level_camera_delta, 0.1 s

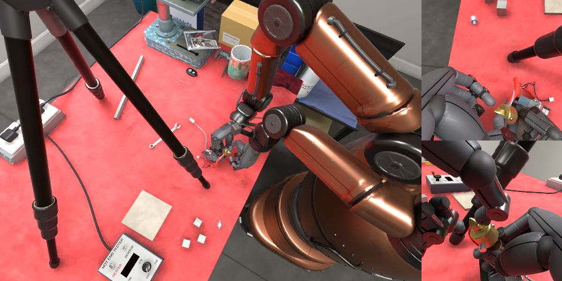R 73 646 233, -2 71 -70, -98 -16 -14, 0, tips 13 43 101, 19 35 103, 4 30 98, -8 37 47. L 95 601 231, -49 74 46, -11 -58 81, 7, tips 15 -25 91, 15 -54 92, 5 -37 62, -8 -34 55. Camera 1466, 6 91 41, 100 -6 0

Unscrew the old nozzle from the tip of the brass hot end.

R500500500500500500500t514526480i491478484m500496497r500499500 L500500499477537523501t500500500i500500500m500500499r500500500
